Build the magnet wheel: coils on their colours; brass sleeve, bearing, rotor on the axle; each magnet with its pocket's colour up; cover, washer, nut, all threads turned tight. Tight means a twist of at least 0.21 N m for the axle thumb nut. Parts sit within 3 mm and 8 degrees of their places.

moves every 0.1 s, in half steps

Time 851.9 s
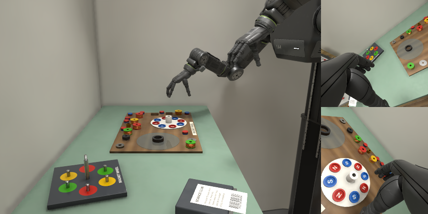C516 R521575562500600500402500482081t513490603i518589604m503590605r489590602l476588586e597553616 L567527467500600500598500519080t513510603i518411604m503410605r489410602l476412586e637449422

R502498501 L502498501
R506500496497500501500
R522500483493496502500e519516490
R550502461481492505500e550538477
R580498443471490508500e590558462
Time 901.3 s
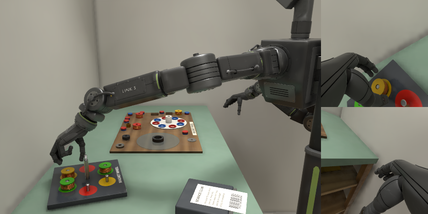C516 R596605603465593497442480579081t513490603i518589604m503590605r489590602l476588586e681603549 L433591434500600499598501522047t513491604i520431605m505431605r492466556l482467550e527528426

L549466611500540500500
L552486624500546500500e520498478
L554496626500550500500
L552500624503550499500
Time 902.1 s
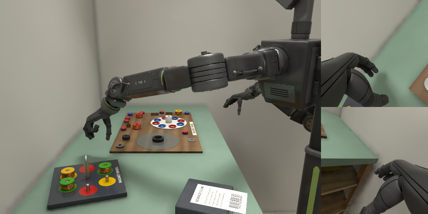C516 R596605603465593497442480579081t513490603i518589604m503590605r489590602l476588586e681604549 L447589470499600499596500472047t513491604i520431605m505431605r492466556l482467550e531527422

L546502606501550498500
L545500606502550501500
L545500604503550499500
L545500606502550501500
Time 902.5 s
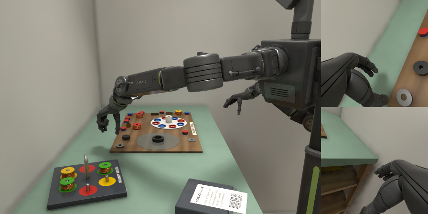C516 R596605603465593497442480579081t513490603i518589604m503590605r489590602l476588586e681604549 L454590486499600500585500448047t513491604i520431605m505431605r492466556l482467550e528527424

L546500606500550500500
L548502609500550500500
L549502611501550498500
L549500616501550498500
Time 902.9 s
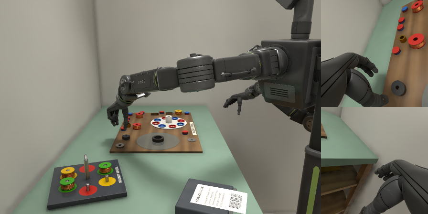C516 R596605603465593497442480579081t513490603i518589604m503590605r489590602l476588586e681604549 L460590503500600500569500427047t513491604i520431605m505431605r492466556l482467550e524529429

L551500621501550498500
L555500629500550500500e458510563
L557506630502546501500e458508569
L554514624502540501500
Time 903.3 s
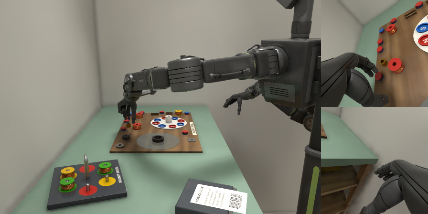C516 R596605603464593497442480579081t513490603i518589604m503590605r489590602l476588586e681603549 L468591522500600500548500412047t513491604i520431605m505431605r492466556l482467550e518531438

L545524604502532501500
L531534570
L517534539500512500500
hold
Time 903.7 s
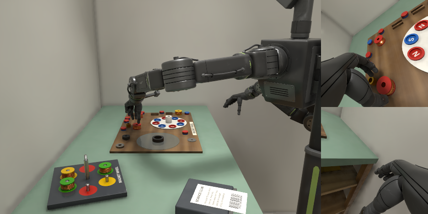C516 R596605603465593497442480579081t513490603i518589604m503590605r489590602l476588586e681603548 L473596533500600500537500407047t513491604i520431605m505431605r492466556l482467550e514533447

L505512504
hold
hold
hold
L503510499
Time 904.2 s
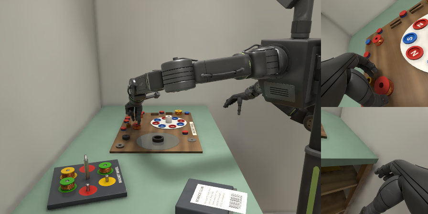C516 R596605603465593497442480579081t513490603i518589604m503590605r489590602l476588586e681603548 L473597533500600500537500407047t513491604i520431605m505431605r492466556l482467550e514533448

L503520499
L503528499
L503530499
L502520501
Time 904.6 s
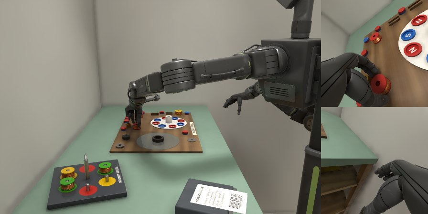C516 R596605603465593497442480579081t513490603i518589604m503590605r489590602l476588586e681603548 L473601533500600500537500407047t513491604i520431605m505431605r492466556l482467550e514534449

hold
hold
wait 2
Lt500497500i500503500m500503500
Lt500491500i500508500m500508500
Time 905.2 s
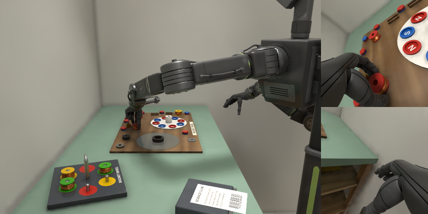C516 R596605603465593497442480579081t513490603i518589604m503590605r489590602l476588586e681603548 L473602533500600500537500407046t513490604i520431605m505431605r492466556l482467550e513535449

Lt500498500i500503500m500504500
Lt500489499i500505499m500504499r500500499l500500499
Lt500499500i500502500m500502500r500500499l501500500
Lt500496500i500505500m500505500r499500500
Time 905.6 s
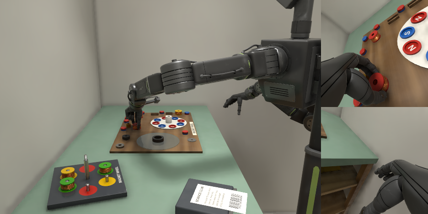C516 R596605603465593497442480579081t513490603i518589604m503590605r489590602l476588586e681603548 L473602533500600500537500407033t513483604i520437605m505437605r492466555l482467550e513535449

Lt500503500i500499500
Lt500496500i500501500m500501500
Lt501481496i499507499m500506498r500500498l500500499
Lt503468489i498515496m500511495l500500498
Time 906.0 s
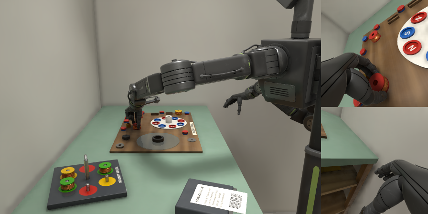C516 R596605603465593497442480579081t513490603i518589604m503590605r489590602l476588586e681603548 L473602533500600500537500407031t513482605i520438605m505439605r491466555l482467550e513535449

L503496499t502475492i499512497m500511496
L503482499500498500500t502474491i499515496m500514495r501500498l501500498
L501464492500496500500m500515495r500500498l501500498
L491450462500486500500r500500498
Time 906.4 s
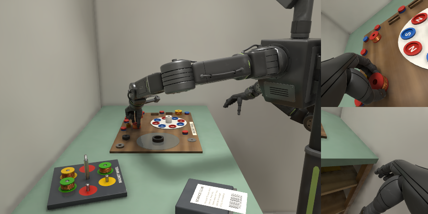C516 R596605603465593497442480579081t513490603i518589604m503590605r489590602l476588586e681603548 L473601533500600500537500407028t513480604i521440605m506439605r492466553l482467547e514534449

L479448427500474500500r500500498l500500498
L469458398500462500500
L465470381502456501500t502473490r500500498l500500498
L464480378500452500500r500500498
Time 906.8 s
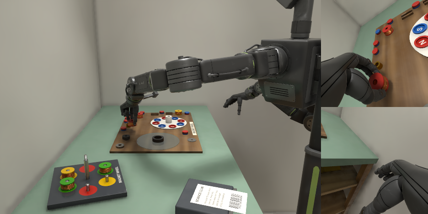C516 R596605603464593497442480579081t513490603i518589604m503590605r489590602l476588586e681603548 L468594521500600500552500414028t513480604i521440605m506439605r492467550l482467545e518531439

L466486384500450500500t502475491i497513497m499514496r500500498l500499498
L468488391500448500500t502476492i497512497m499513496r500499498
L468490395500448500500t502477493
L469490398500448500500t502478493i498512497m500512496l500499499
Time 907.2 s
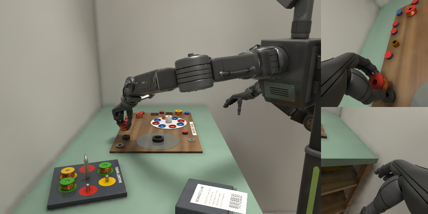C516 R596605603465593497442480579081t513490603i518589604m503590605r489590602l476588586e681603548 L463592503500600501573500431028t513480604i520439605m505439605r492466548l482466544e524529430

L470490400499448502500t502479493i499511497r500499499
L472488403499448502500t502480494e528496466
Re499500502 L472488403499448502500m500511496l500499500e527500470
L472488403500448500500t502477493i498512498m500512496r499499499
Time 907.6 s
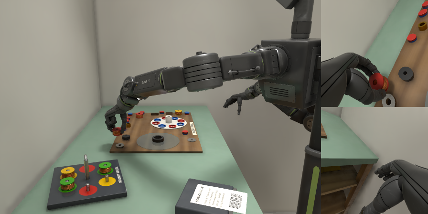C516 R596605603465593497442480579081t513490603i518589604m503590605r489590602l476588586e681604549 L458591488500600501589501454028t513481604i520440605m505439605r492465547l482465543e529527424

L472490403498448499500t502475492i498513497m500513496
L472492401498448499500t502474491
L470490400498448499500t502475492r500499500
L469488398500448500500t502476493i498512497
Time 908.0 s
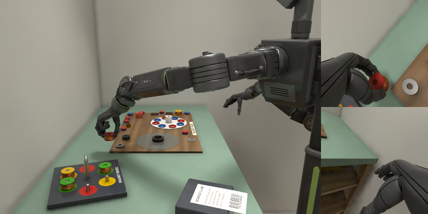C516 R596605603465593497442480579081t513490603i518589604m503590605r489590602l476588586e681603549 L453590473500600500598500480028t513481604i520440605m506439605r491464547l481465543e532527421

L467488393500448500500t502477493m499512496
L465488385499448502500t502478493i498511497
L464488378499448502500t501480494i499510497m499511496
L463496376499452502500
